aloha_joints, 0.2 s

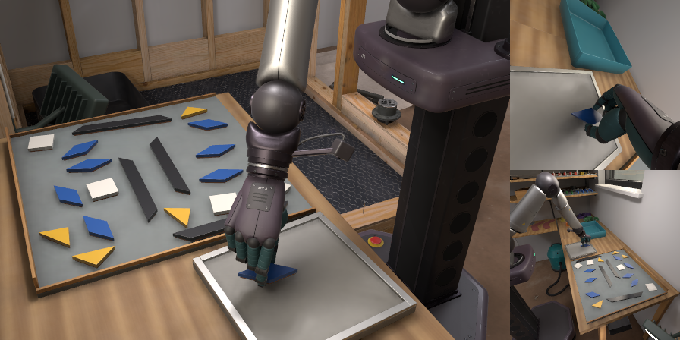R joints -11 53 21 98 -30 -2 -1, 527 303 53, 0 0 -100, 64 77 0, 18, tips 16 24 124, 15 70 125, 6 43 67, -10 41 60, -22 41 54. Torso joints 691. Base. Camera 794 858 650, -34 -75 -57, -91 41 0
[-0.190, 0.922, 0.373, 1.711, -0.522, -0.037, -0.016, 0.18, 0.016, 0.024, 0.124, 0.015, 0.070, 0.125, 0.006, 0.043, 0.067, -0.010, 0.041, 0.060, -0.022, 0.041, 0.054, 0.691, 0.000, 0.000, 0.000]

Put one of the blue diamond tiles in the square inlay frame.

[-0.183, 0.923, 0.377, 1.711, -0.525, -0.036, -0.018, 0.03, 0.015, 0.028, 0.123, 0.015, 0.066, 0.124, 0.006, 0.043, 0.067, -0.010, 0.041, 0.060, -0.021, 0.040, 0.055, 0.691, 0.000, 0.000, 0.000]
